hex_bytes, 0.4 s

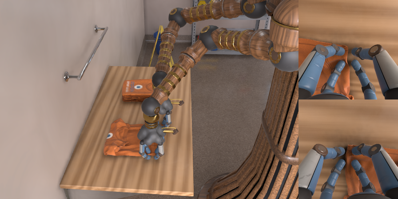R 30 1061 1279, 0 100 0, -76 0 -65, 32, tips 0 -26 179, 27 0 178, -1 26 178, -26 0 179. L -16 1059 1056, 0 100 1, 65 1 -76, 33, tips 0 25 179, 26 1 179, -1 -27 179, -25 0 179. Base. Camera 1080, -2 57 82, 100 3 0

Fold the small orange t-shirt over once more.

81881A803800800800E758008548017B38058028067B480184A8008038197E2805800800800E9D8007AC8017B67FF80080386280185A8007F7800800800
